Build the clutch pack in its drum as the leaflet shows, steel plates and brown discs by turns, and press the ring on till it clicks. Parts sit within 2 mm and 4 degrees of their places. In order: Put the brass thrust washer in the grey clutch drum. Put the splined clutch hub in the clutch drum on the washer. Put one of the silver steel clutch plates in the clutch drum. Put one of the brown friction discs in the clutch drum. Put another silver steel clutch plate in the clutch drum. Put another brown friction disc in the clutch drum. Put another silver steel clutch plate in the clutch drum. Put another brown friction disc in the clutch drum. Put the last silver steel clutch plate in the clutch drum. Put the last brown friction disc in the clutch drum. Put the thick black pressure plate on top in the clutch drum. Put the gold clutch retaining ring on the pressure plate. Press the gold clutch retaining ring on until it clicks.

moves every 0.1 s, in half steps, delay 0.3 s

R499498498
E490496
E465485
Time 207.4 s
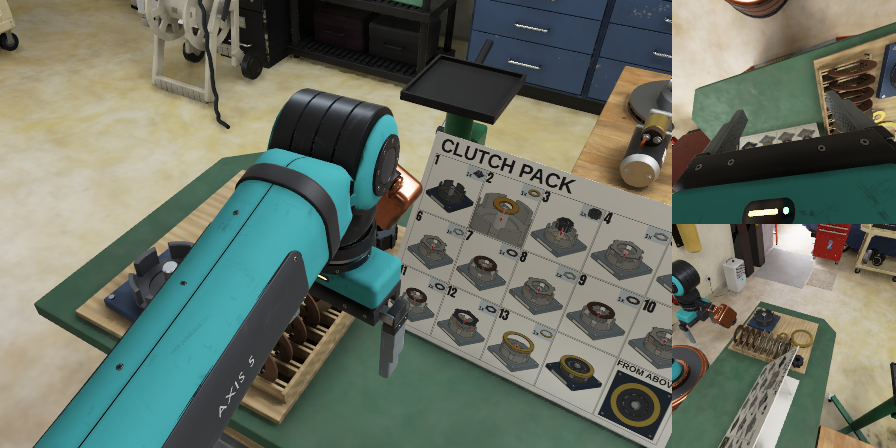C541 R500624345500600500417500556110

E431470
E397455
E376446
E372444
E387451
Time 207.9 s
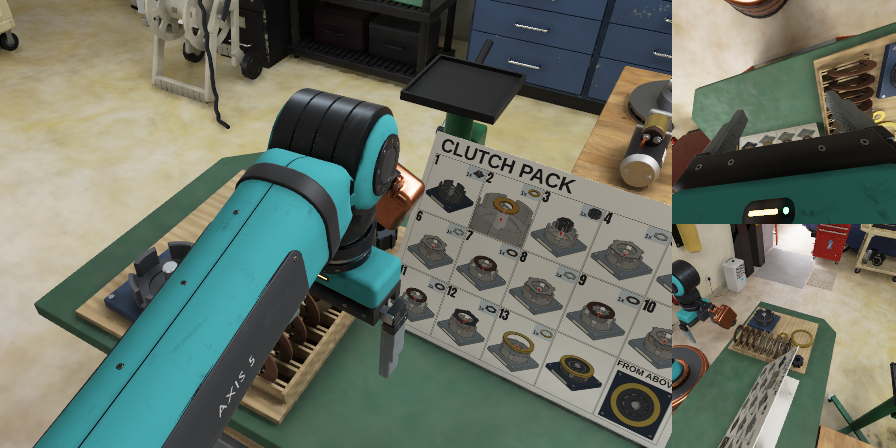C541 R500624345500600500417500556110

E419465
hold
hold
hold
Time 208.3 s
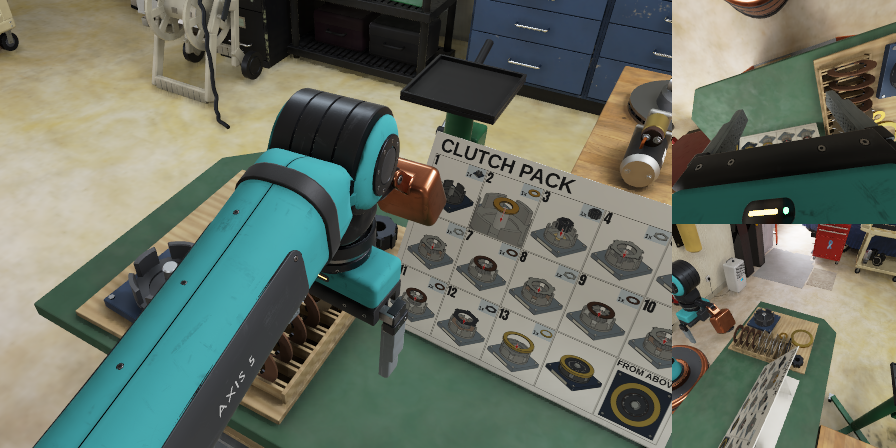C541 R500624345500600500417500556110

hold
hold
hold
hold
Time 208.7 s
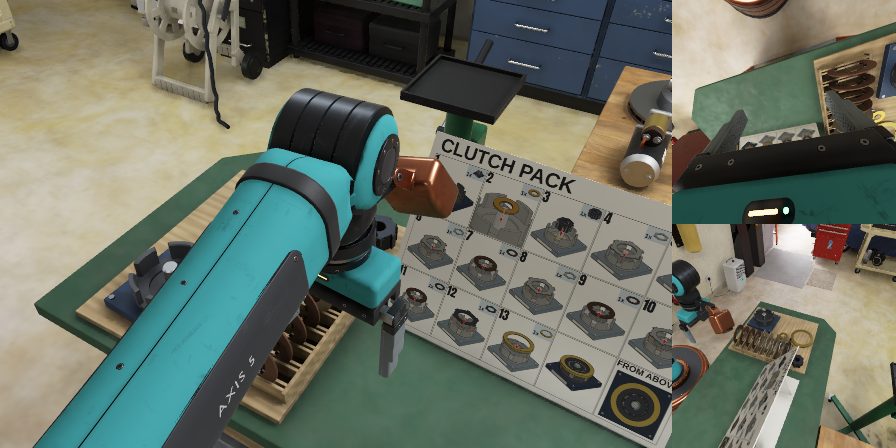C541 R500624345500600500417500556110

E501510
E501533
E502567
E502602
E503628
E503640
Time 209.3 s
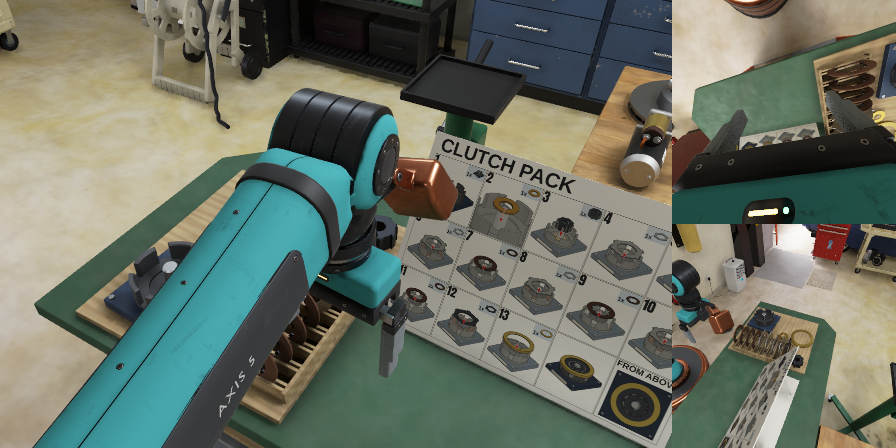C541 R500624345500600500417500556110

E503635
E503614
E502580
hold
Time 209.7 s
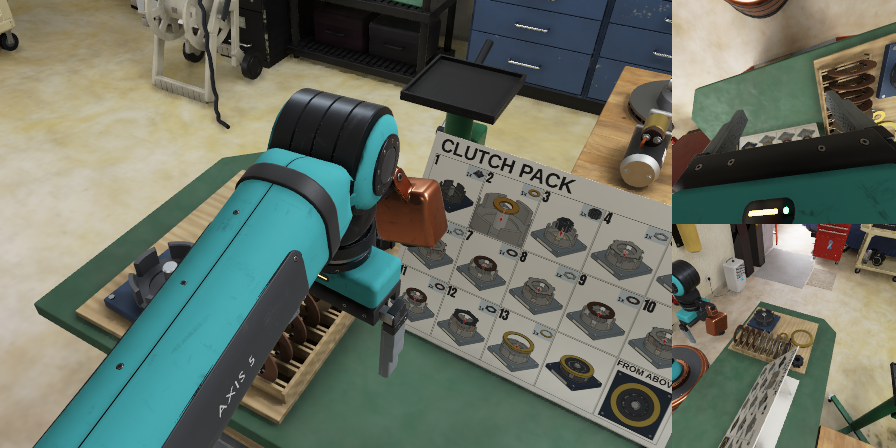C541 R500624345500600500417500556110

hold
hold
hold
hold
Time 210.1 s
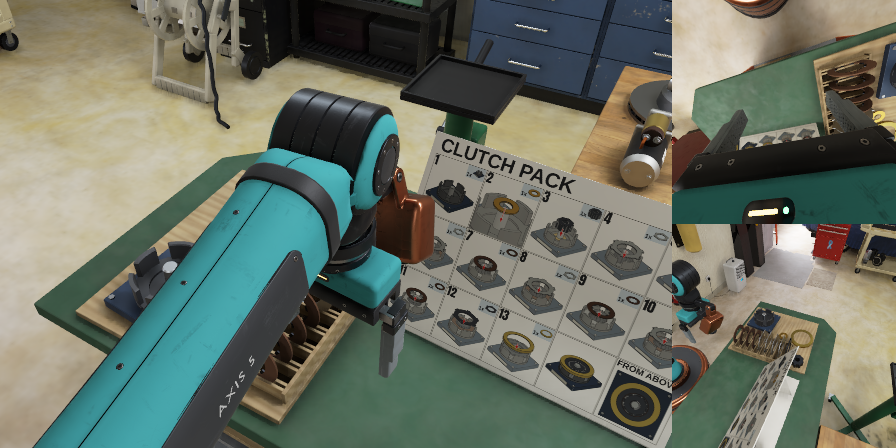C541 R500624345500600500417500556110

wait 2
B501505500
B503517500
R497498499 B506533500
B509548500
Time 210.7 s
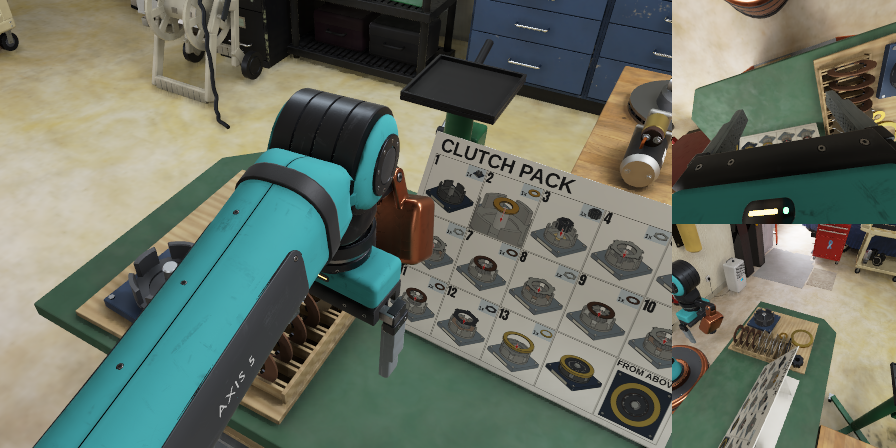C541 R500624345500600500417500556110

B510556500
B511558500
B510552501
B508541501
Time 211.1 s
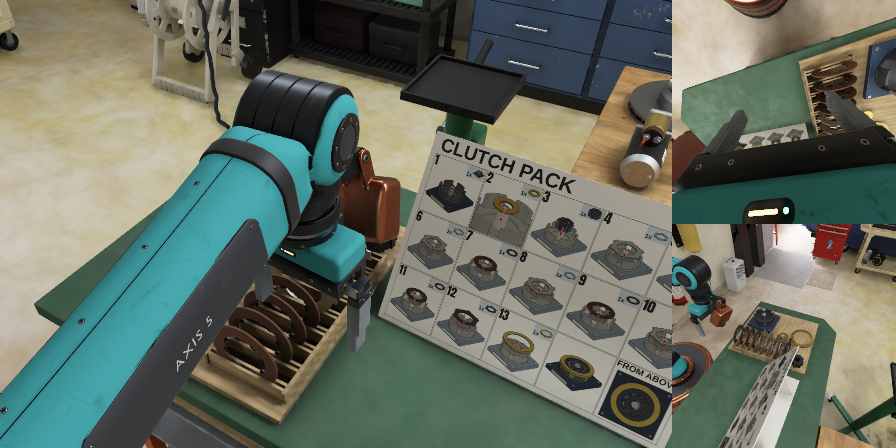C541 R490624355500600500417500556110

B504525500
hold
hold
hold
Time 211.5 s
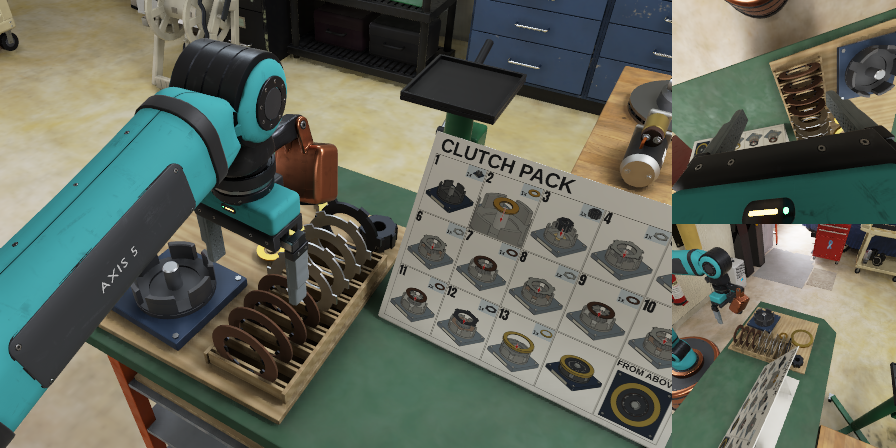C541 R476624370500600500417500556110

hold
hold
hold
hold
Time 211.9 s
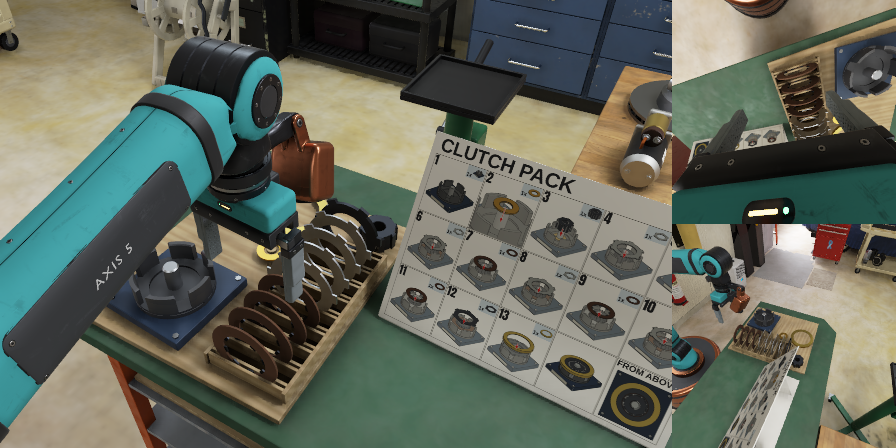C541 R475624369500600500417500556110

R498506518500494500460
R497516541500488500460
R494530574500478500462
R492542598500470500500
R490550614500464500500
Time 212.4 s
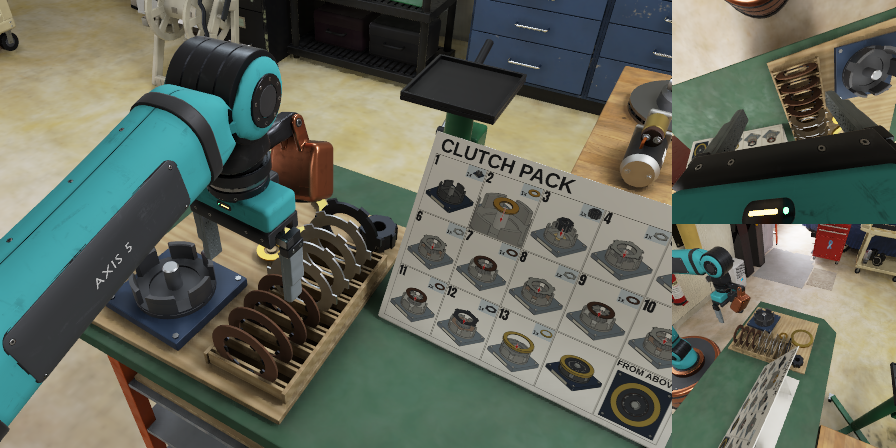C541 R475624370500600500417500556099

R490554622500462500500
R490554625500462500500
R491554626503462501500
R492554627503460501500
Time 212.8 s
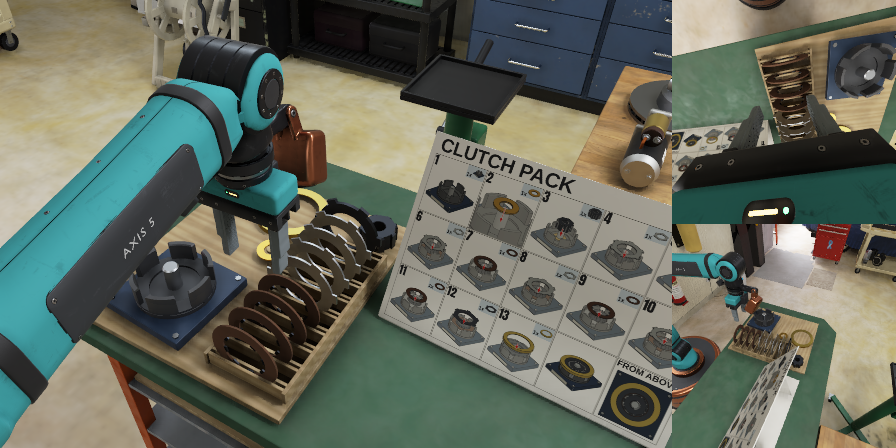C541 R475630383500600499410500544061

R491554626503460501500
R492554628502460500500
R490556626502462500500
R491560622500464500500
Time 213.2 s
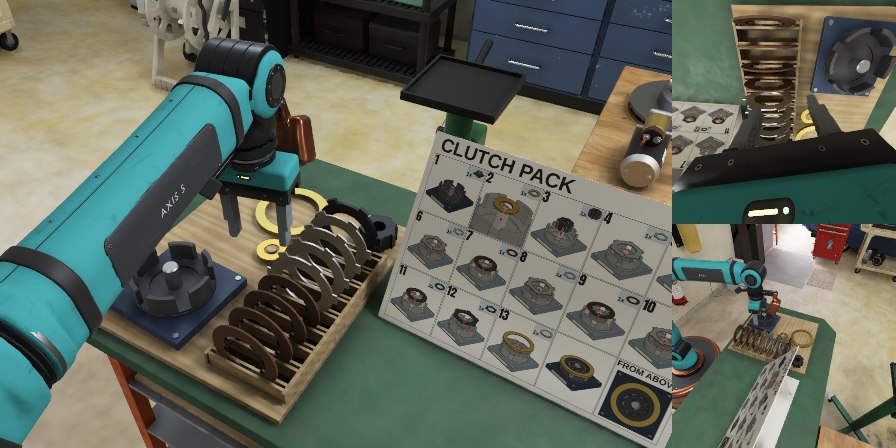C541 R473638402500600500403500525061

R490568613500466500500
R494578592500472500500
R496584566502480500500
R496582536502488500500
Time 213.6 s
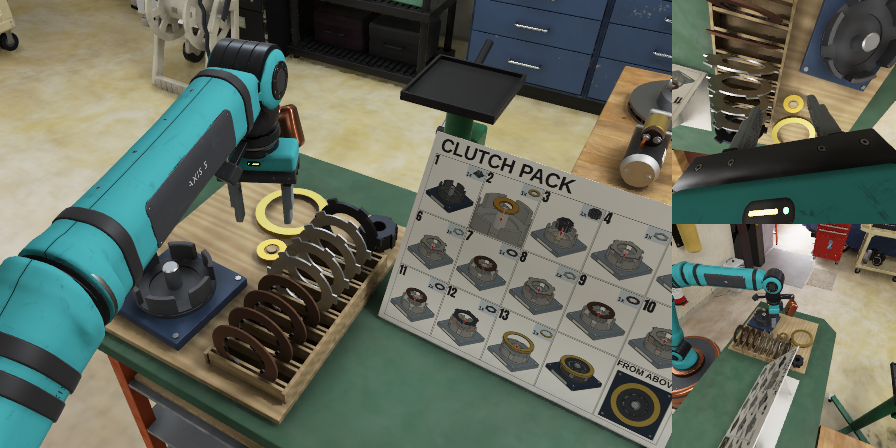C541 R472647422500600500400500504061

R499572518
R499554506
R500538500
R500520498
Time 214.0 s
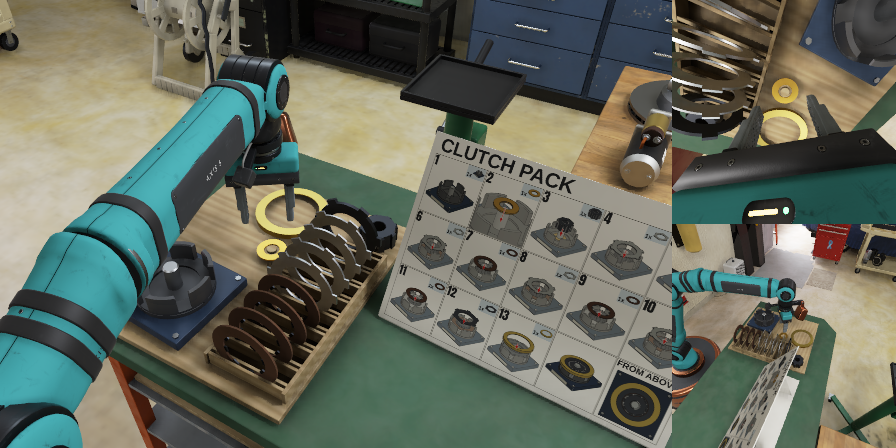C541 R471660435500600499400500491061

hold
hold
hold
hold
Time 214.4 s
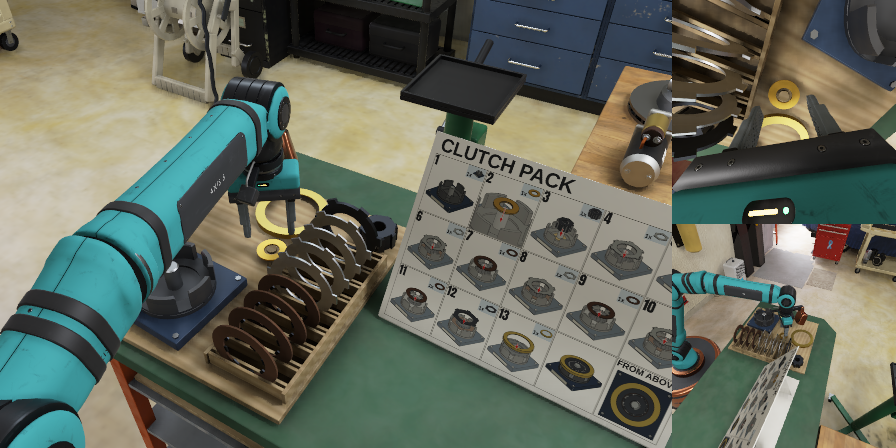C541 R471668436500600500400500490061

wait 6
R501496494
hold
hold
hold
R502496498
hold
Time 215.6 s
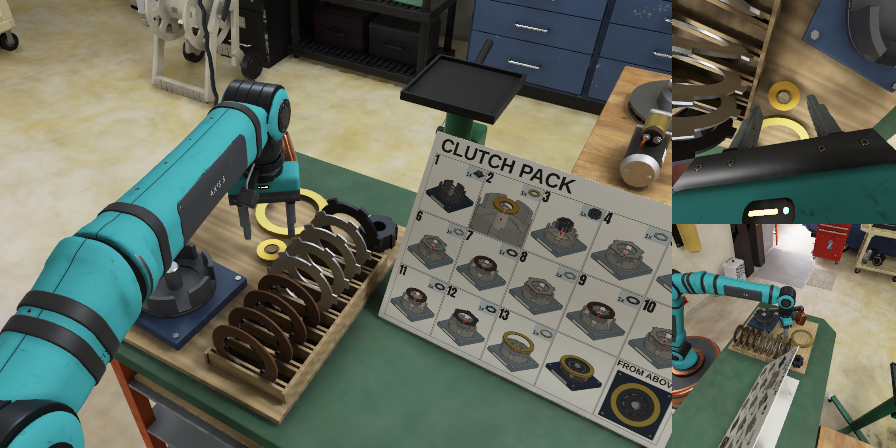C541 R471668436500600500400500491061

hold
R500514498
R500532498500498502500
R500546500
R500550500
R500542500
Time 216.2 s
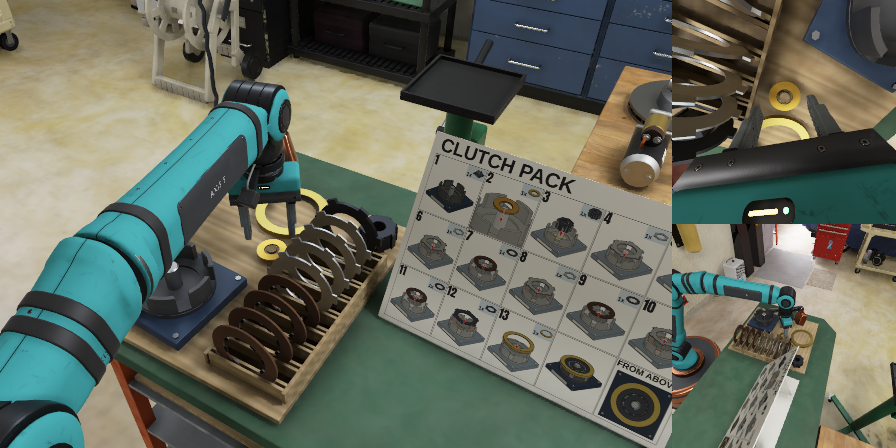C541 R471669436500600500400500491061

R500530498
hold
hold
R500500498
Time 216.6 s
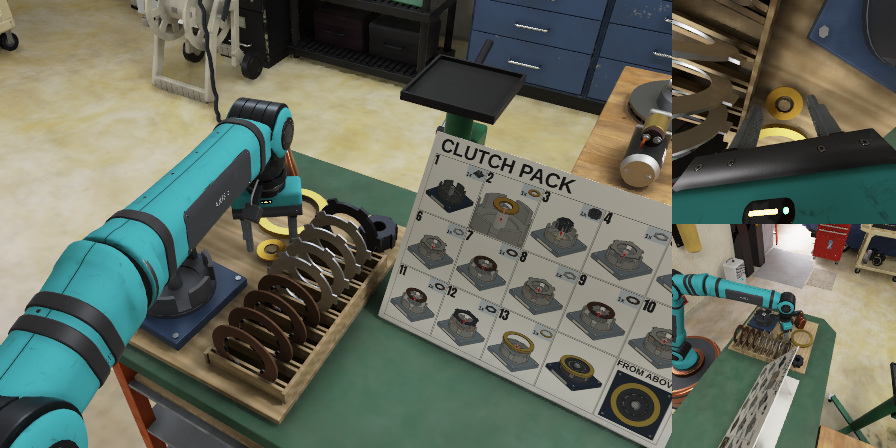C541 R471676436500600500401500490061

hold
R500498498500500500460
R500498498500500500460
R500496498500500500460
R500496498500500500490
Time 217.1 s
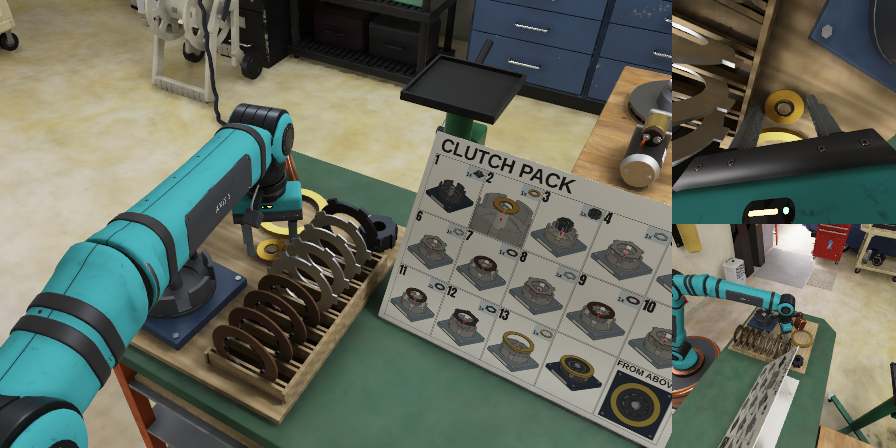C541 R471678436500600500401500490061

R500482498500500500490
R500458496502500500490
R497426494502502500500
R489392489500508500500
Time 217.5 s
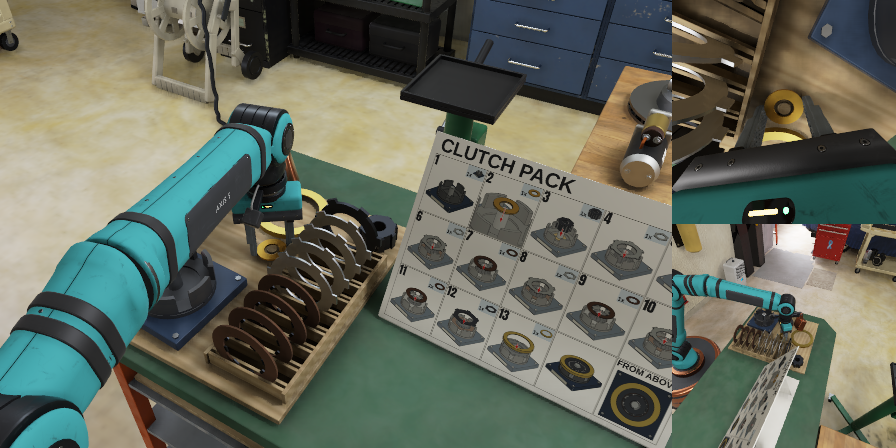C541 R471678436500600500401500490050

R470390477500518500500
R444412459500532500500
R422448442500544500500
R408478433500550500500
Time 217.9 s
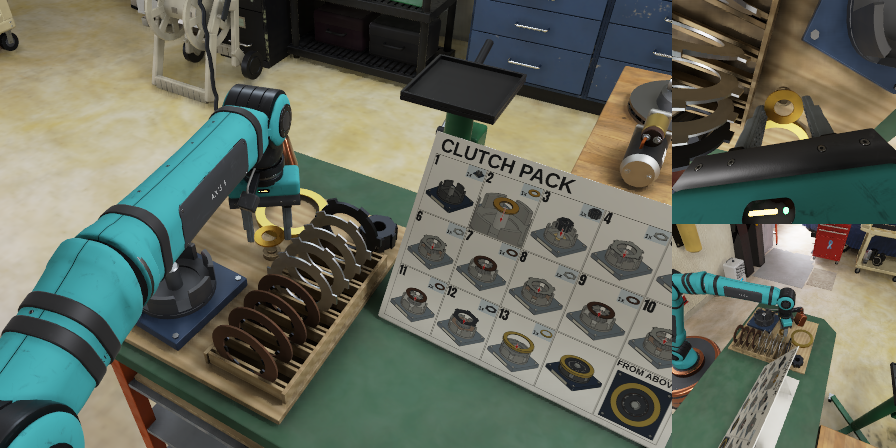C541 R470668436500600500400500492050

R404494431500552500500
R403502432500554500500
R405504433500554500500
R410504436500550500500
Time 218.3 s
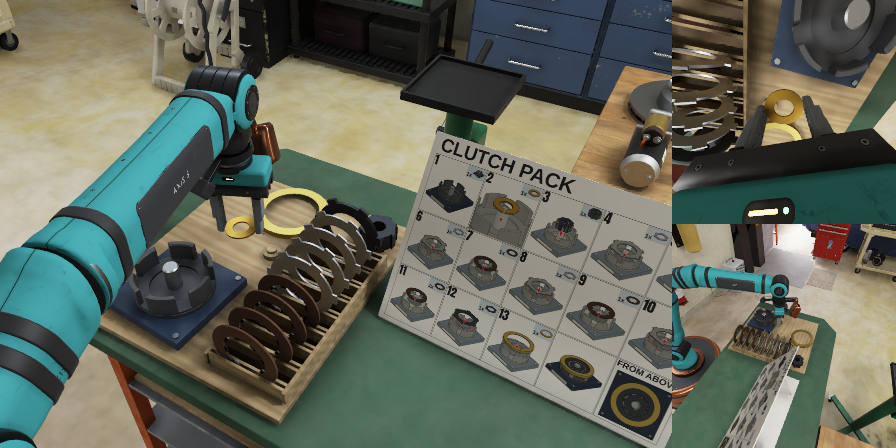C541 R459659428500600500401500514050

R420502442500544500500
R433502452500538500500
R449500462501530502500
R462502473499522503500
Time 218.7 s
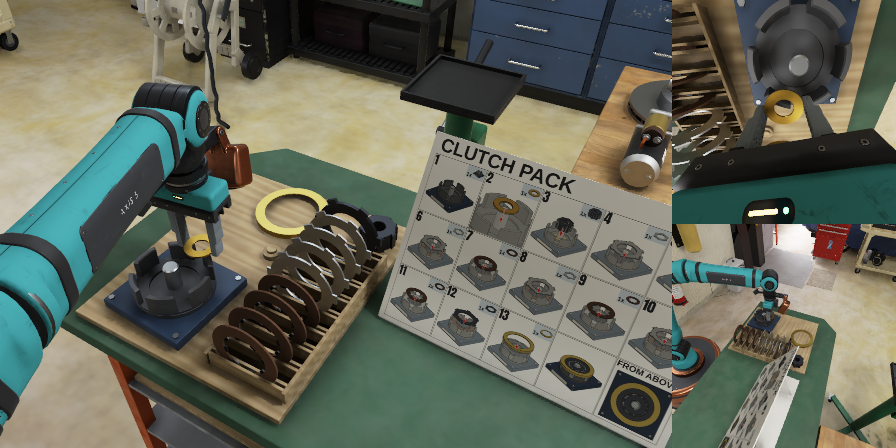C541 R444660418501600500409500540050

R476498479
R487500487500506500500
hold
R498496497500502500500
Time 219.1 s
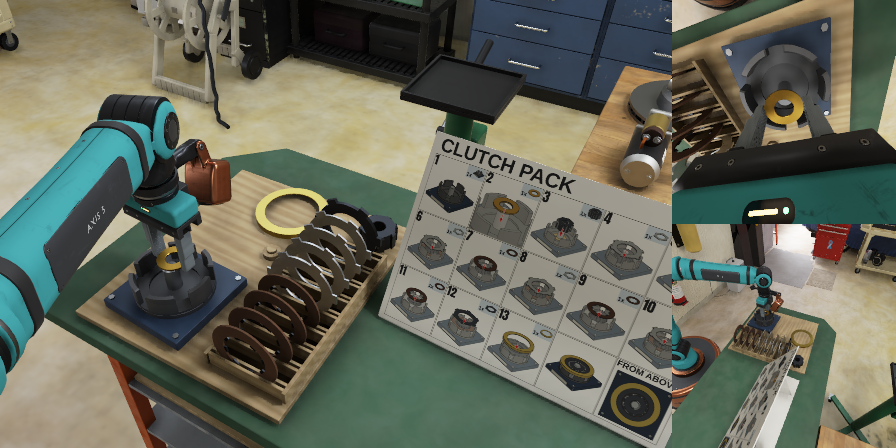C541 R436661413500600500416500555050

R501496497
hold
hold
hold
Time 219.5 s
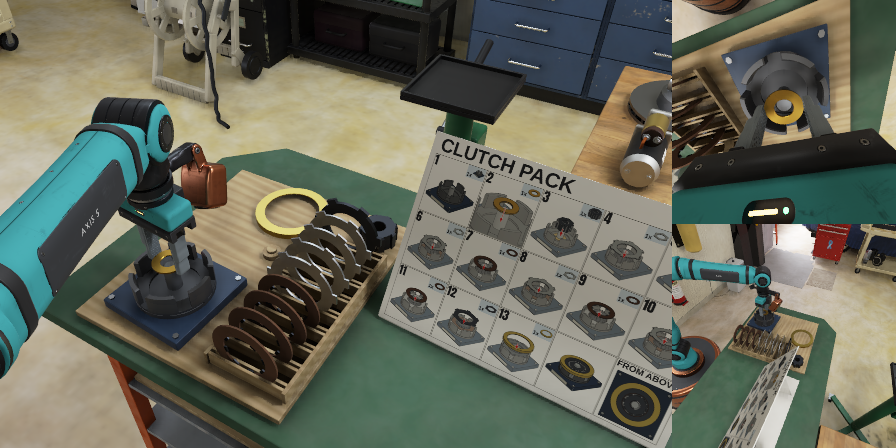C541 R435661412500600500417500556050

hold
R501500497
R501504497
R501510497
R501512497502500499500
R501512497
R501512497
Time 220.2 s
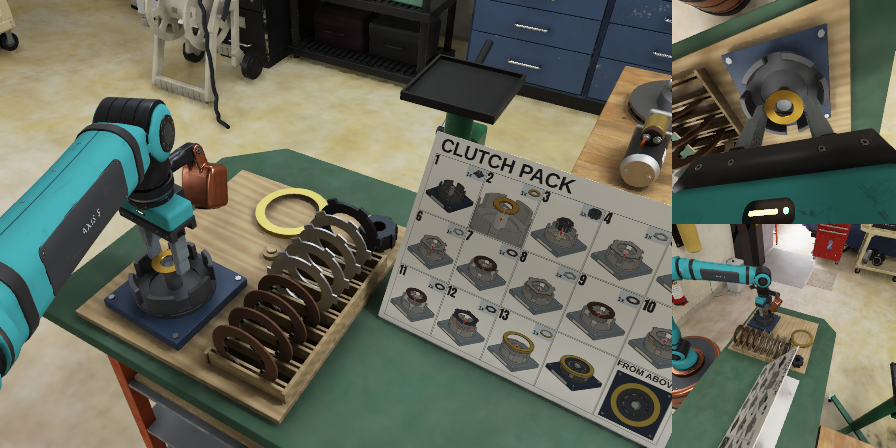C541 R435661412500600500417500557050

R501514497
R501514497
R501514497
R501512497
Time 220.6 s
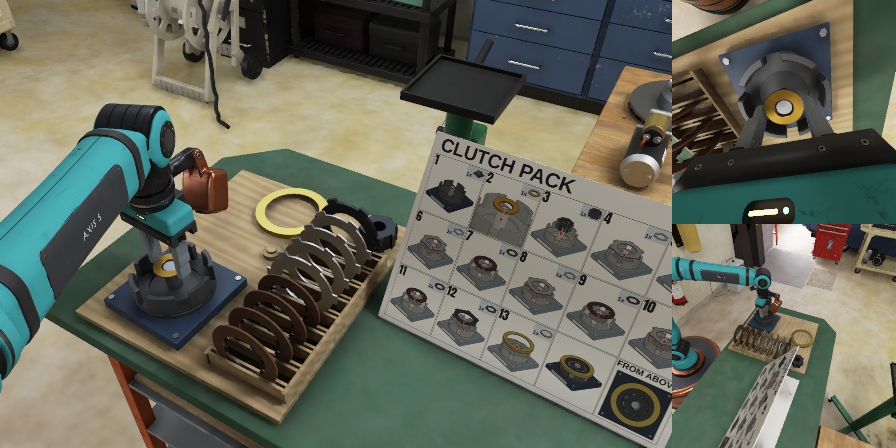C541 R435664412500600500418500557050

R501512497
R501512497
R501514497
R501514497
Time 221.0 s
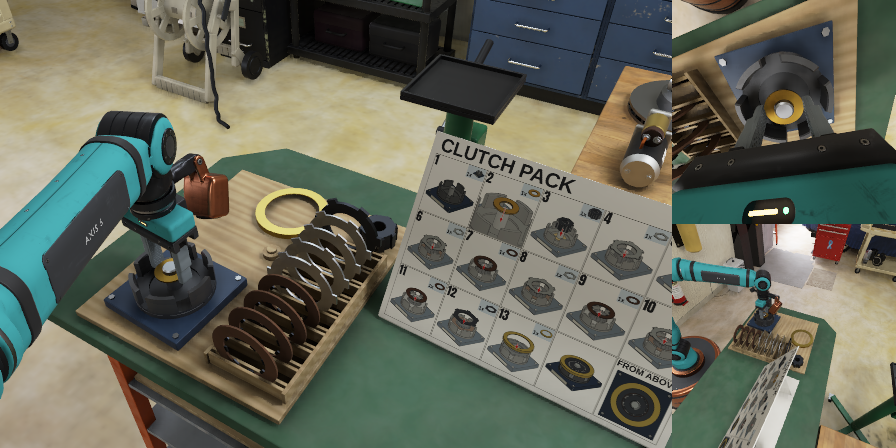C541 R435666412500600500417500557050

R501514497
R501514497
R501512497
R501512497
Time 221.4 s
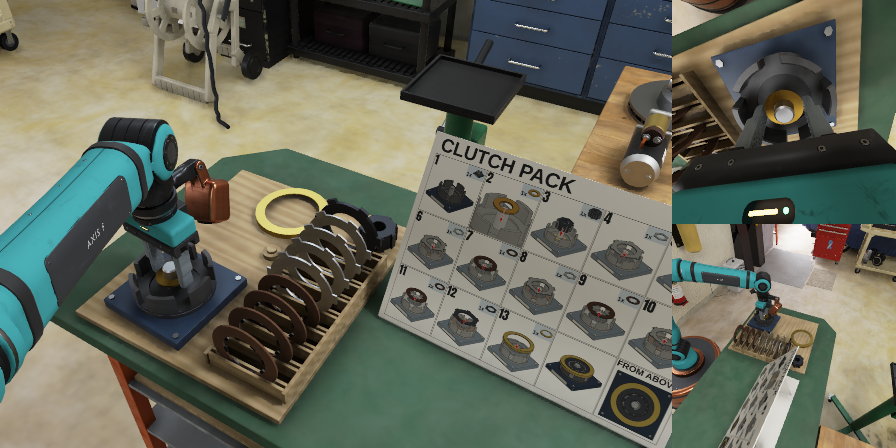C541 R435669412500600500417500557050

R501512497
R501510497
hold
R501502497
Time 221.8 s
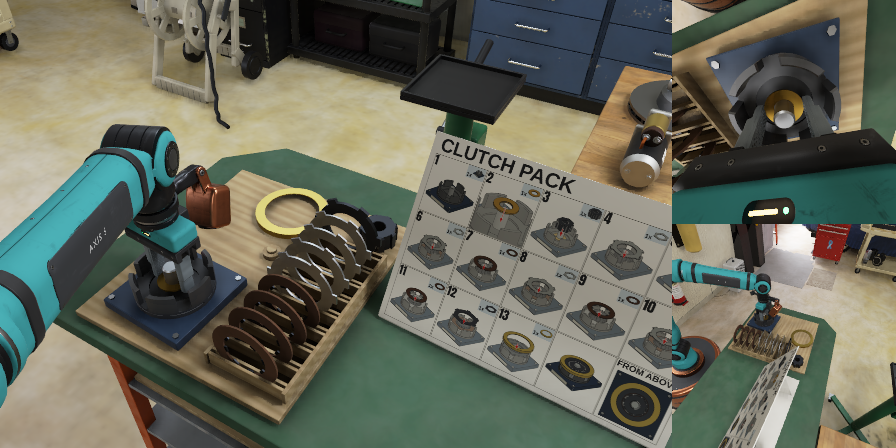C541 R435671412500600500417500557050

hold
hold
hold
R501498497500500500510
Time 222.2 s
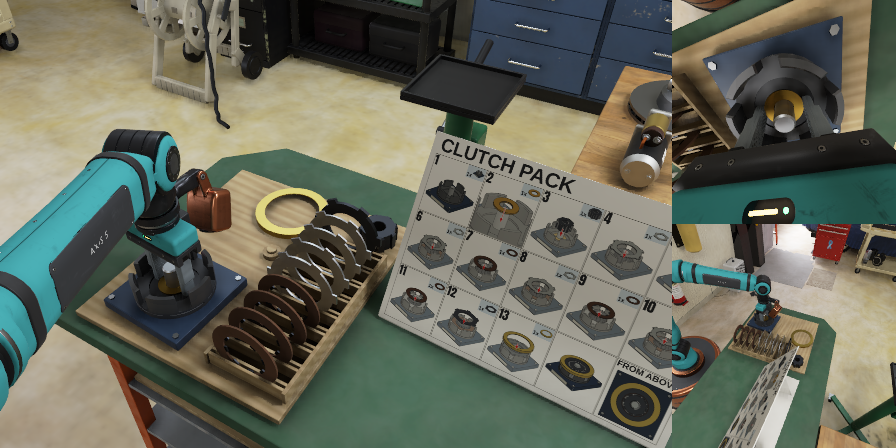C541 R435673412500600500417500557050

R501498497500500500507
R501494497
R501474497
R501448497
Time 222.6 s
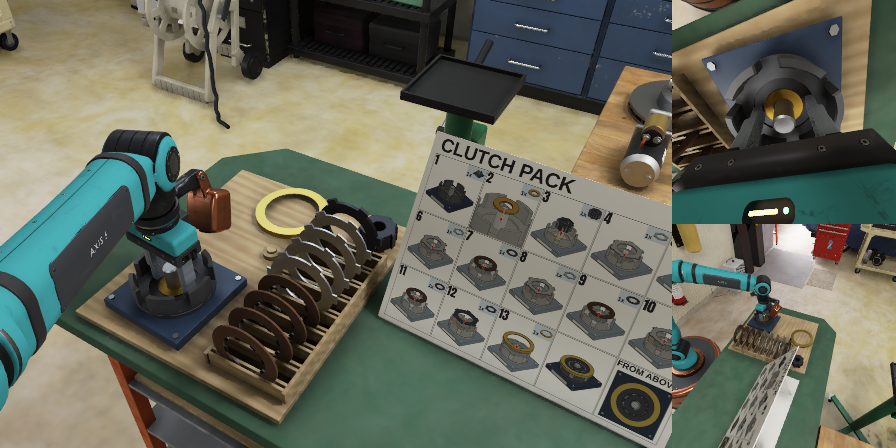C541 R435673412500600500418500557057

R504410499500498500500
R512388506500496500524
R536398531500488500500
R565420557500480500500
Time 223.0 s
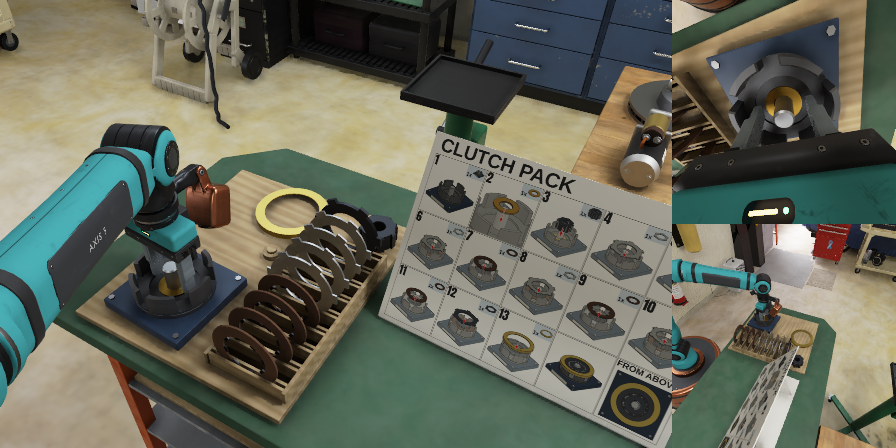C541 R435669412500600500418500557057

R591452579500474500500
R605470593500470500500
R609482594500468500500
R612484597500466500500
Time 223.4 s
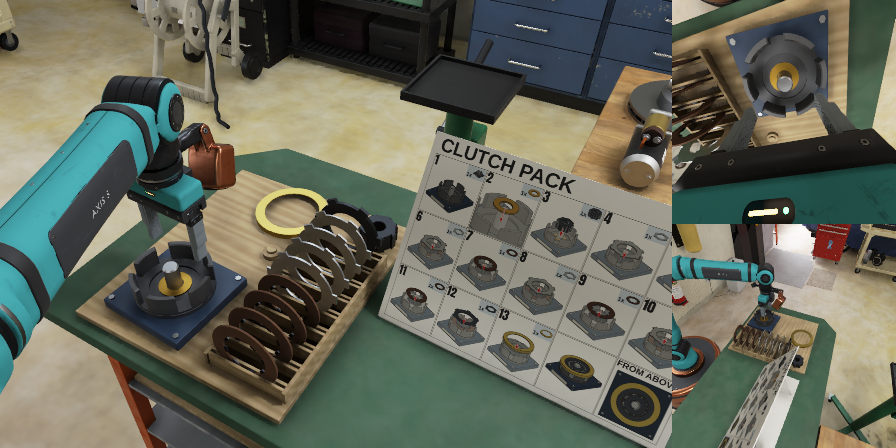C541 R441654417500600500414500551081

R613486595500466500500
R614488593500466500500
R620490584500466500500
R626492576502466499500
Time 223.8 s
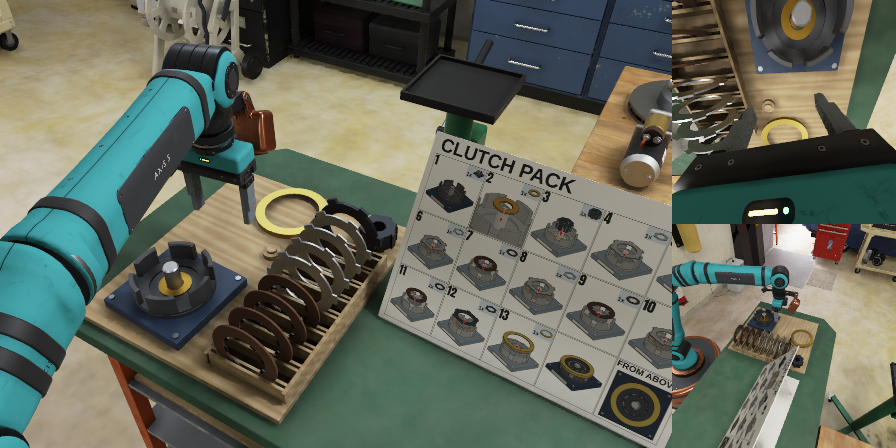C541 R457651432500600500407500536081

R634494562502464499500
R641498548502466500500
R644502527500466498500
R646508509500468498500
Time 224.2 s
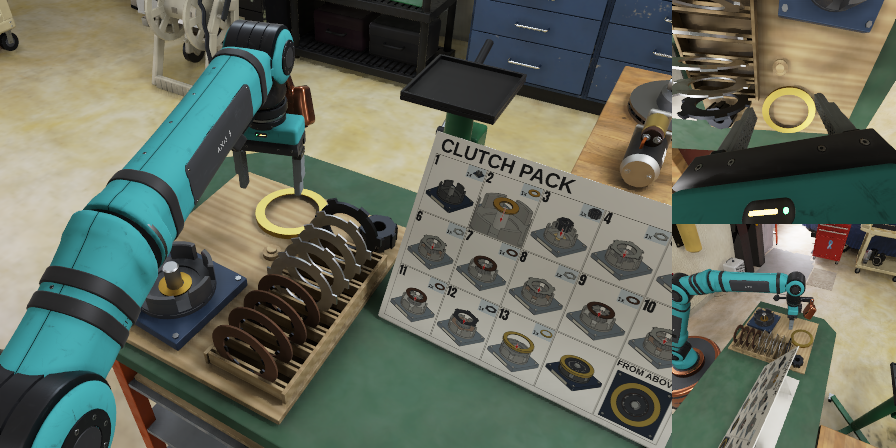C541 R475650445500600500402500519081

R646514490500468498500
R639522476500472500500
R618540470500476500500
R592562473500482500500
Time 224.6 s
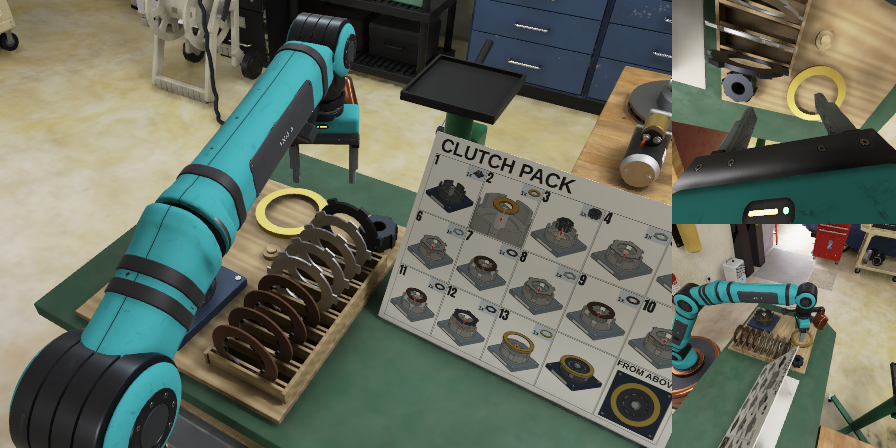C541 R497651450500600500400500501081

R556574481
R530572487
R511558491
R505542497
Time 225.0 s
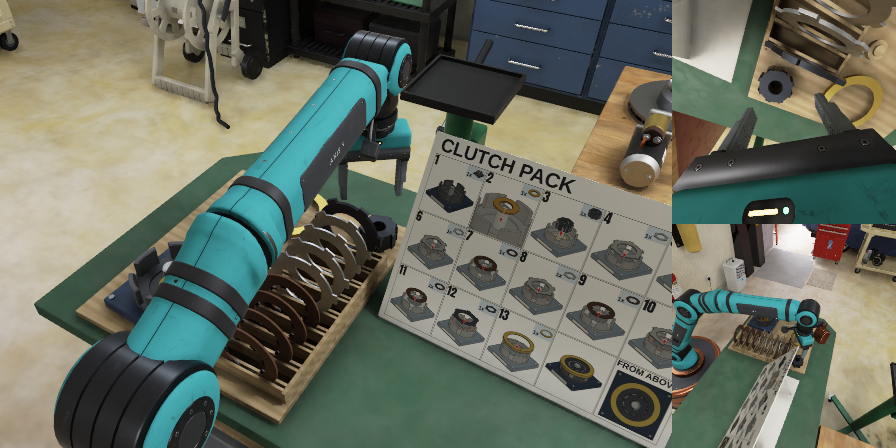C541 R515657447499600500401499488081

R500524498
hold
hold
hold
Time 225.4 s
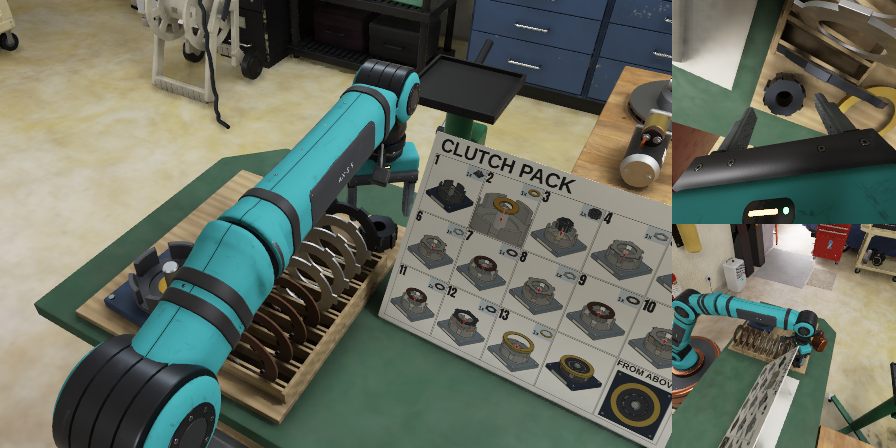C541 R517667446500600500401500486081

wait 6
R498498498
hold
hold
R498512498
R498528498
R498542498
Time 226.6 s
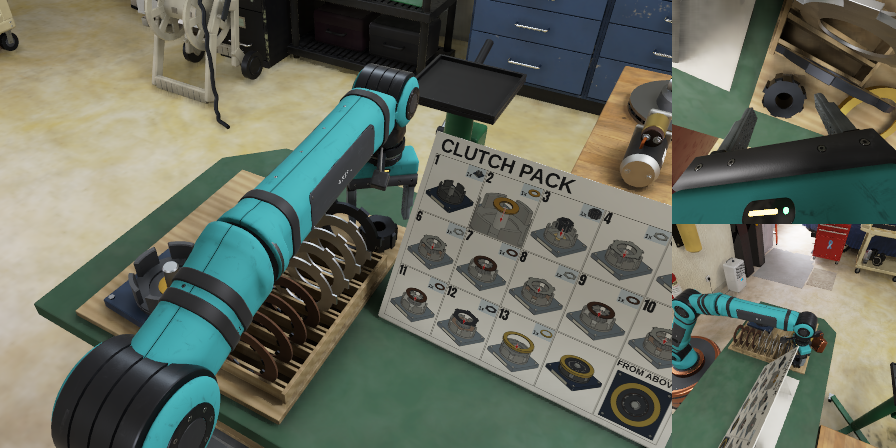C541 R517668446500600500401500487081

R500546498
R501536496
R501526496
R499514496
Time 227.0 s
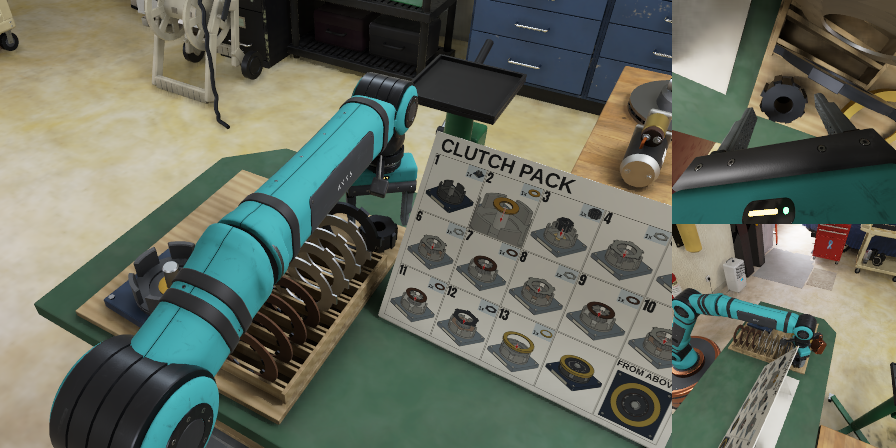C541 R517672446500600500401500487081

R498506498
hold
hold
R500496498500502500460
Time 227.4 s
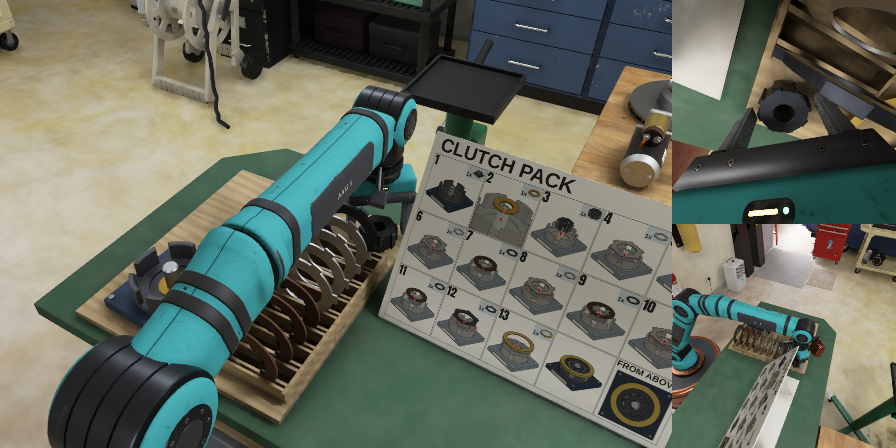C541 R517677445500600500401500487081

R500496498500502500460
R500496498500502500460
R500498498500500500490
R500494498500500500490
R500476498500500500490
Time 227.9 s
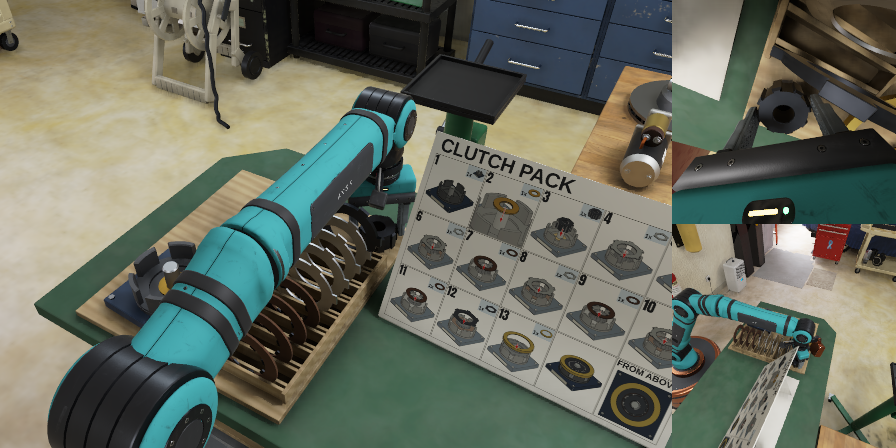C541 R517677446500600500401500487067

R500450498
R498412498
R496380498
R488358502500498498500
R475356509500496498500
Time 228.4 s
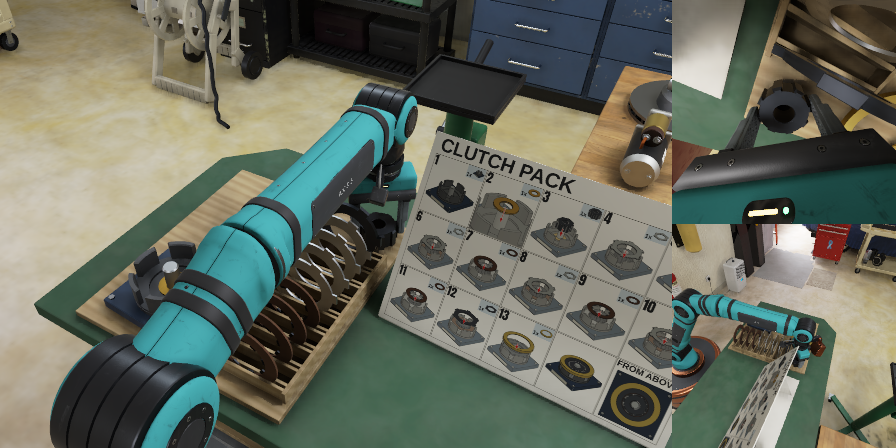C541 R517674446500600500401499487068

R448366511500492500500
R420386507500490500500
R396414493500486500500
R378440477500482500500
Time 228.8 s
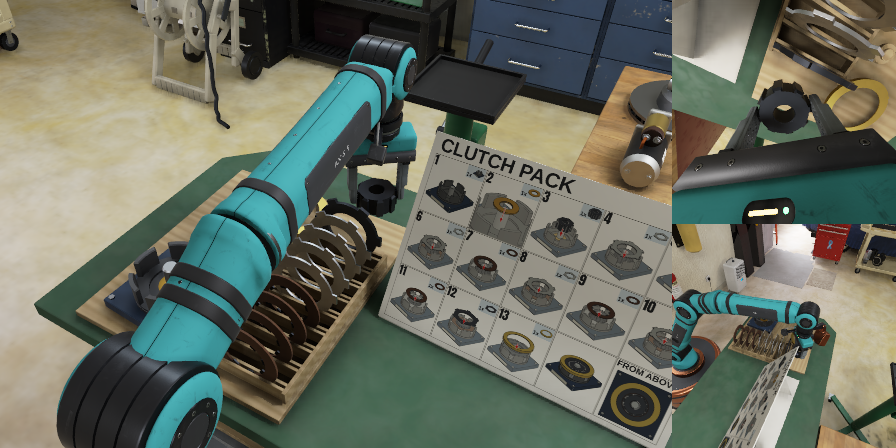C541 R515655447500600500401500486068

R369466458502480500500
R368488447502478500500
R371506437502478500500
R375518434500478500500
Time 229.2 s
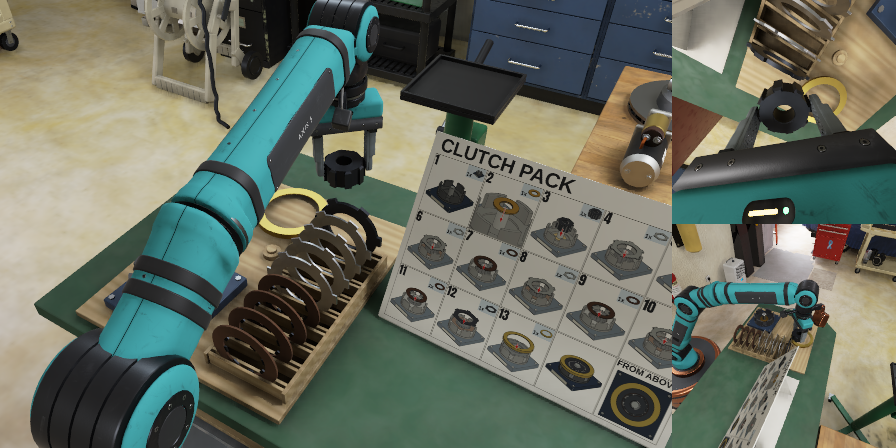C541 R500642446500600500402500479068

R377524430499480502500
R378528429499480502500
R379528427499480502500
R380528428500480500500
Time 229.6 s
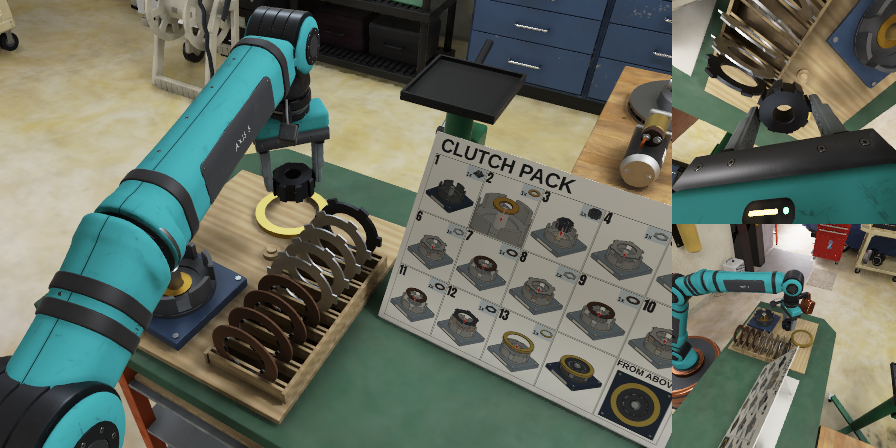C541 R480644437501600500405501468068

R380528428500480500500
R381528429502480501500
R388526433501480503500
R397524438501482503500
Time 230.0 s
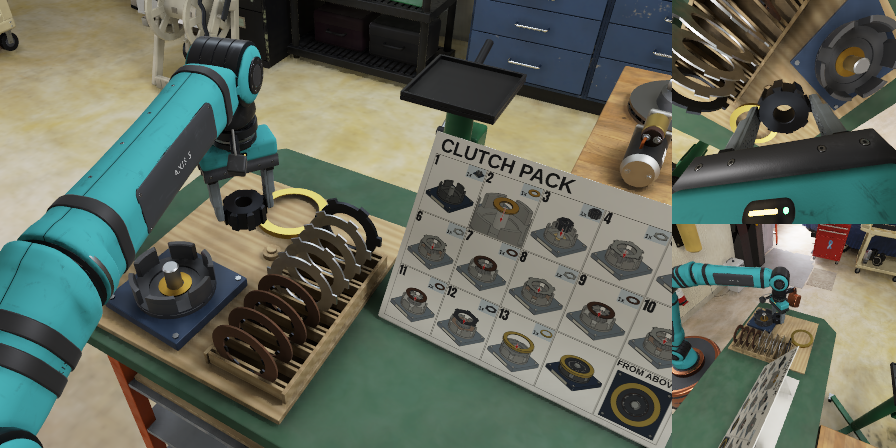C541 R461650427500600500409500458068

R414520448499484502500
R430514457500488500500
R449508469500492500500
R463502476500494500500
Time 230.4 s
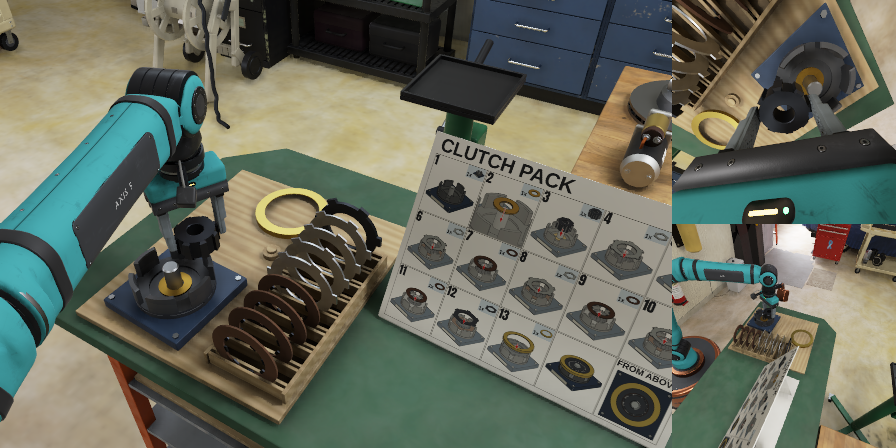C541 R444655417500600500414500448068

R479498484
hold
hold
hold
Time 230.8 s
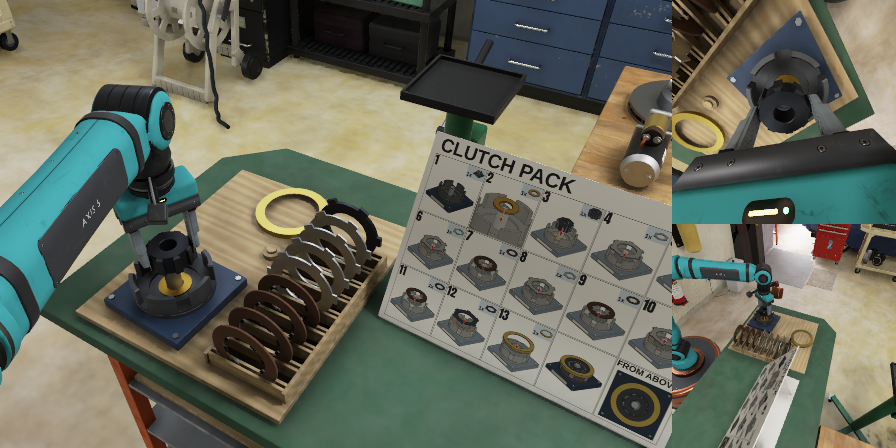C541 R436657412500600500417500444068

R499494497
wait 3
R501498498
R501502498502498501500
R501508498
R501508496
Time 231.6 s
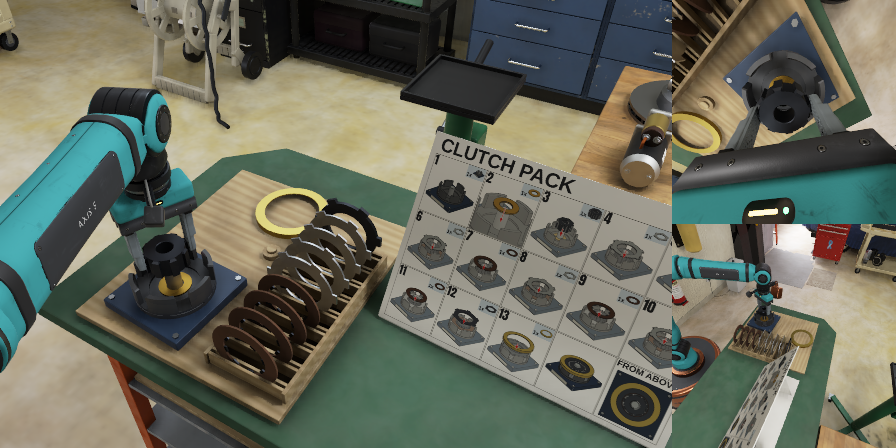C541 R435658412500600500417500444068

R501510496500500500500
R501510496
R499510497
R499510497
